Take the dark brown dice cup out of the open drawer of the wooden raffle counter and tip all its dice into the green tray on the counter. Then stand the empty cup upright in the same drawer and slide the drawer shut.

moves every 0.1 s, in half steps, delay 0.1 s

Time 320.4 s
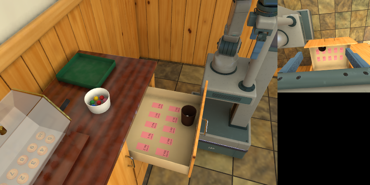C547 R593618405500600500468500405110e607596484

hold
R494508502498492498500
R486522506496480496500
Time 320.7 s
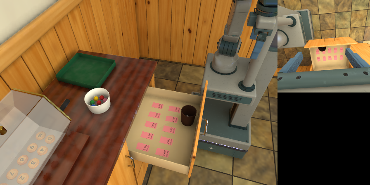C547 R592618405501600500469500405110e607596484

R474540513494468496500
R465556517494454494500
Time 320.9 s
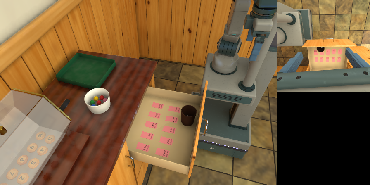C547 R590621406502600498478499402110e608596486

R459566519492444492500
R455572520490440490500
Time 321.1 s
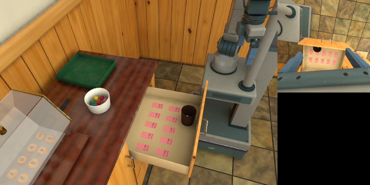C547 R586628408505600497497497400110e608595490

R453572522488438490500
R453574522486438492500
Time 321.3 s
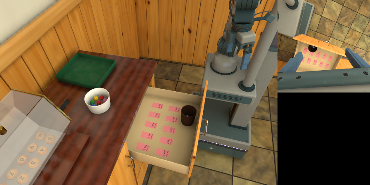C547 R582636410510599494519492402110e609594493

R455574522484438495500
R455572524482438495500
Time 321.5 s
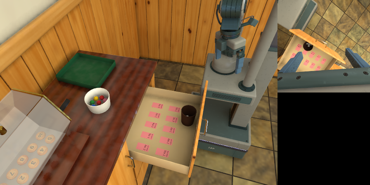C547 R577644412515599491540486409110e608594495

R455572522482440495500
R455572522482440497500
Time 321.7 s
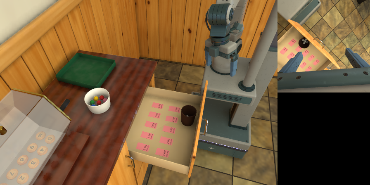C547 R572652415519597488559479422110e608594497

R457572519480440497500
R457574521478440497500
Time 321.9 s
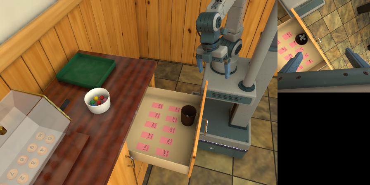C547 R567659417523596486574473439110e606594496

R457574521476442499500
R459574521476442499500
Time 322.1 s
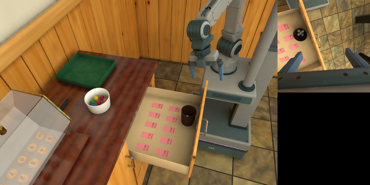C547 R562668419528594483585467459110e603594495

R461574519474442499500
R461578519472442501500
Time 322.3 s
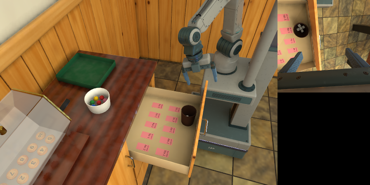C547 R558675421533593481591464481110e599595494

R463580519470442501500
R465582519468442501500
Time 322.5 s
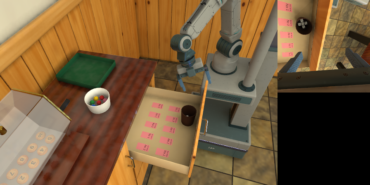C547 R554684423537590479593463505110e593597493

R469586517466444501500
R475590517464444501500
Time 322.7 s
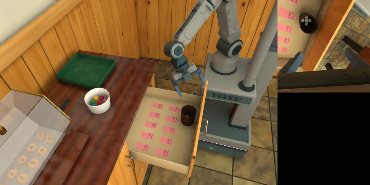C547 R550693425542588476589465529110e586599491

R484596513460446501500e424538491
R496602508456448501500
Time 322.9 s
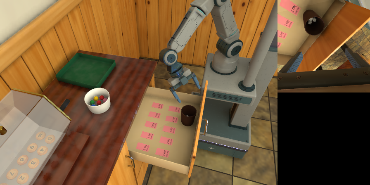C547 R548703427547584473581471551110e578603490

R510602506456454501500
R520598501458462501500
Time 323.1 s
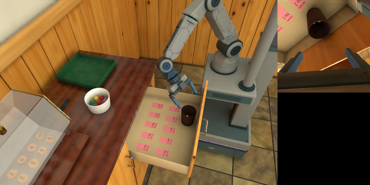C547 R548714428552579469570481569110e569608490

R526580497464472501500
R524558497474482501500
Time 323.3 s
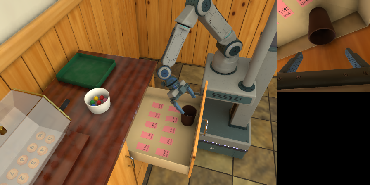C547 R551724427557574464560492580110e560613491

R514532498486490500500
hold
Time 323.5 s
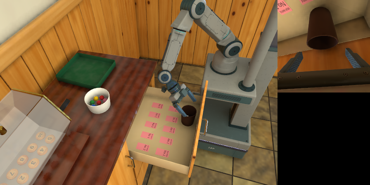C547 R553730427559571462556499583110e555618492

R502502500498500500500
hold
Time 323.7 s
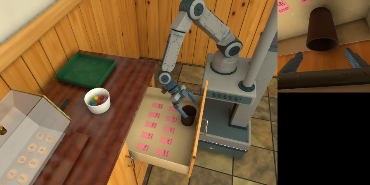C547 R553730427559571461555500584110e553619492

R500500500
hold
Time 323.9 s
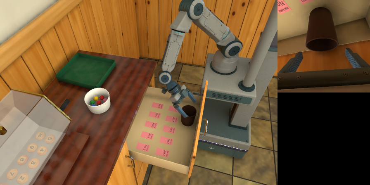C547 R553730427559571461555500583110e553619492

hold
R500520500
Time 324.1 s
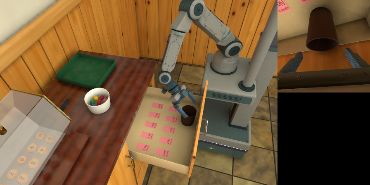C547 R553730427559571461555500583110e553619492

R502540498e479524485
R502558498
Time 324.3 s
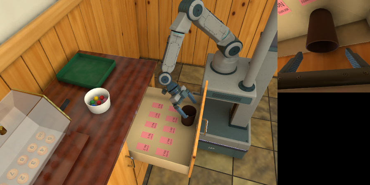C547 R553733427559570461555500583110e552620492

R502564498
R500560500
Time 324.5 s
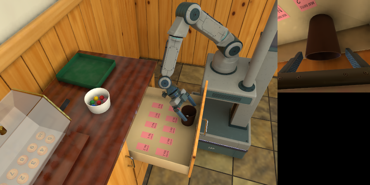C547 R554740426559570461555500584110e549624490

R502546500
R502524500
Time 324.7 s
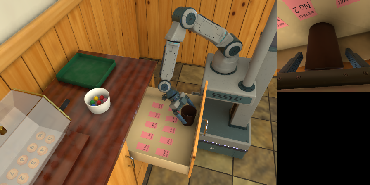C547 R554746426559570461555500583110e545629489

R500508500
hold
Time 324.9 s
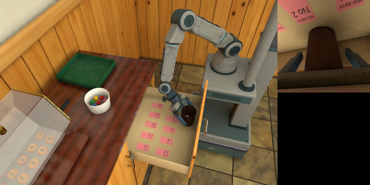C547 R554748426559570461555500583110e543631489

hold
R500500500500500500460
R500500500500500500460
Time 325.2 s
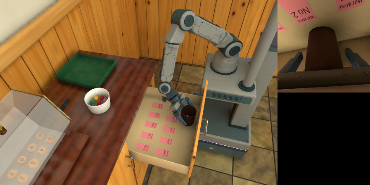C547 R554748426559571461555500583110e543631489

R500500500500500500460
R500498502500500500490
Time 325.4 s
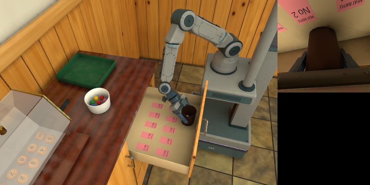C547 R554748426559570461555500583078e543631489

R498488502502502502490
R496468500502504502490
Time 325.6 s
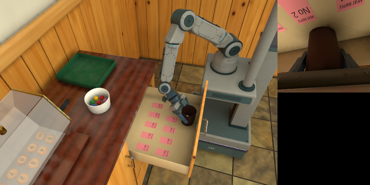C547 R554748426559570461555500583078e543631489

R488444500504510504500
R476420503508518510500e564428510
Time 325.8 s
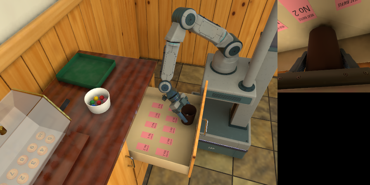C547 R553745426558571461556500583078e545628489

R464402503512528512500e584416511
R458392503512534510500e591422517
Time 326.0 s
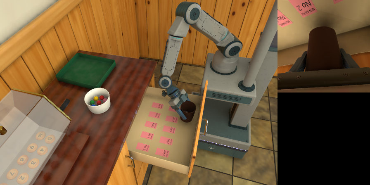C547 R551737427553574459562499579078e552621491

R452390504510534506500
R450390504506534502500
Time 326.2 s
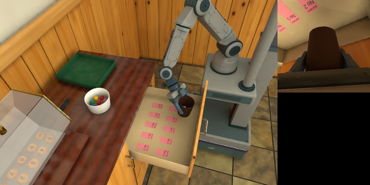C547 R546725427545578457571498570078e561612492

R446392504502534500500
R442392506498534498500
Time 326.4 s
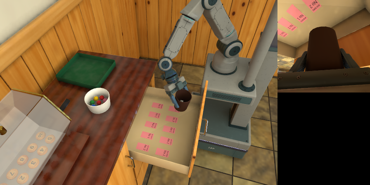C547 R541714427538580454580497561078e569606495

R438394506496532496500
R432398508494532494500
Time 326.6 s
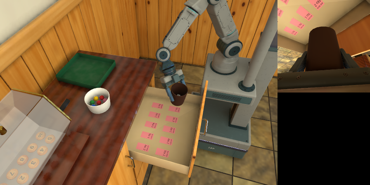C547 R535702428532580449587497550078e575603497

R424404509492532494500
R418408511492532494500
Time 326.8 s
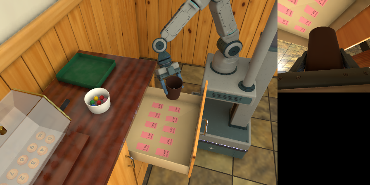C547 R527691429527578444592496539078e578601499

R410416513490532492500
R402424515490534492500
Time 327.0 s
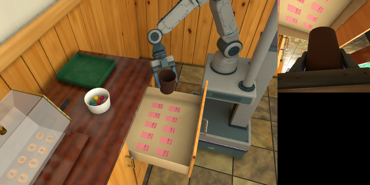C547 R519681430522576439596495528078e579601501

R397436517488536492500
R391444520488538490500e464518501
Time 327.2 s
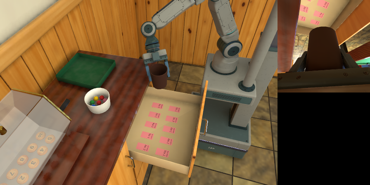C547 R508673432517573434598493516078e576602502

R385456524486540488500
R383466522486542486500
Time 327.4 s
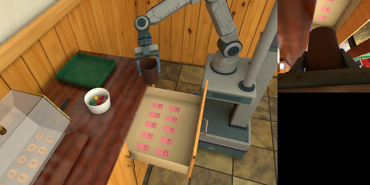C547 R497667434509570429599489503078e573604502

R381472524483544485500
R379478526479546481500
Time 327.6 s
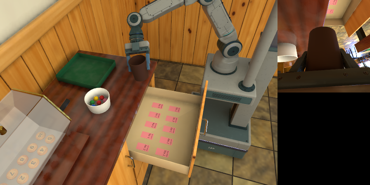C547 R484663436502566425598484488078e567607503

R377484526477548479500
R375490526475550477500
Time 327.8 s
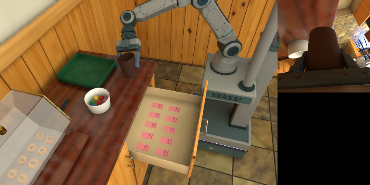C547 R471660439494561421593476474078e561611504

R375494526473550475500
R375498528469550475500
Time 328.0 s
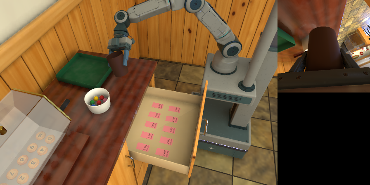C547 R458659442484555418585465460078e554617505

R375500528467550475500
R375502530465550475500
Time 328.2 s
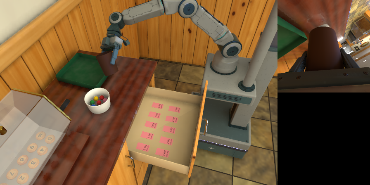C547 R445659445474548416573452450078e547623506

R381506528465546475500
R393508526467542479500
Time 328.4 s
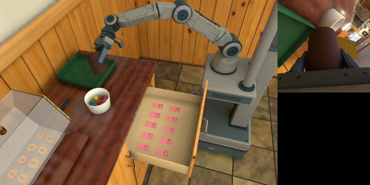C547 R431659448463541416558440445078e541631507

R415506521473532485500
R442502514480522491500
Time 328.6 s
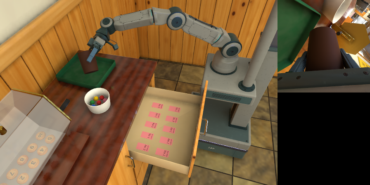C547 R420660451454535418544429445078e535640507

R468500507488512494500
R488500502
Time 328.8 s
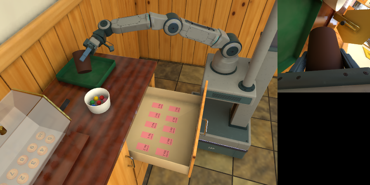C547 R413661453448531420536423447078e531647506

hold
R500500500
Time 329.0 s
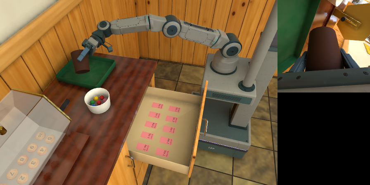C547 R411661453447530420534422448078e530649506

hold
R500502500494502496500
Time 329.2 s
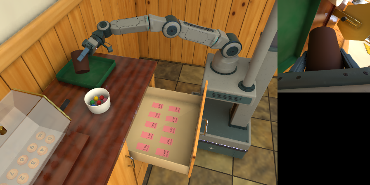C547 R411661453447530420534422448078e530649506

R500506500486506486500
R500512500475510475500
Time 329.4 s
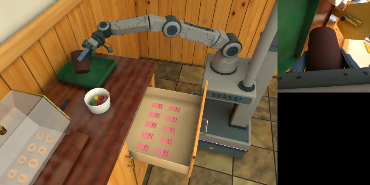C547 R411661453447528420532419450078e530649506

R500518500467512465500
R500522500461514459500e502494504
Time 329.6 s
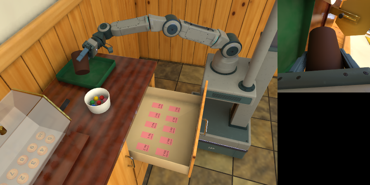C547 R411663453447526420521412458078e531648507

R500520500457514457500
R502514500455514458500
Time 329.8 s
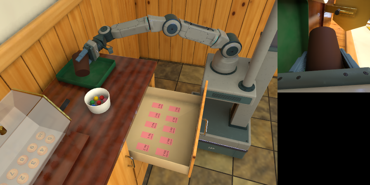C547 R411665453446522419504404471078e531648508

R500512502456512455500
R500504500459508457500
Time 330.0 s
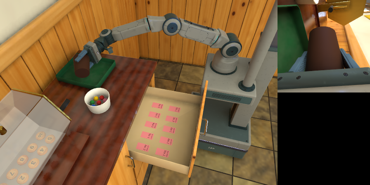C547 R411667453445517418487402488078e531647509

R500502498463506461500
R500500500467506467500
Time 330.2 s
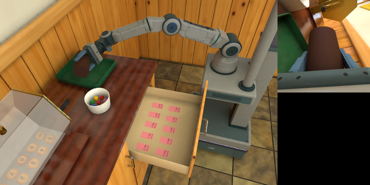C547 R411667453445513417472404503078e531648510

R502498500469506471500
R500498500471504473500
